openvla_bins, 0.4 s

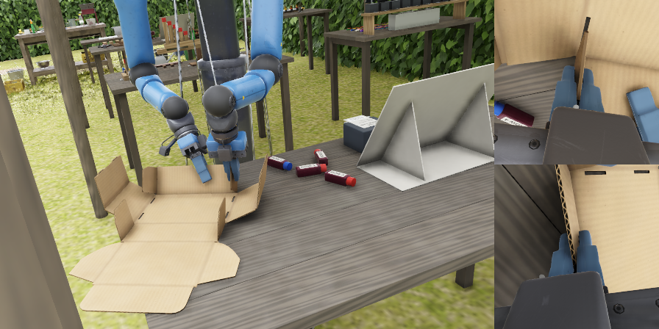R -113 37 1223, 43 89 -18, -19 -11 -98, 7. L -36 27 1165, 14 79 59, -98 3 19, 6. Base. Camera 536, -11 -92 -39

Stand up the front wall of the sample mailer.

128 128 128 128 128 128 0 129 128 128 127 128 128 61 128 128 128
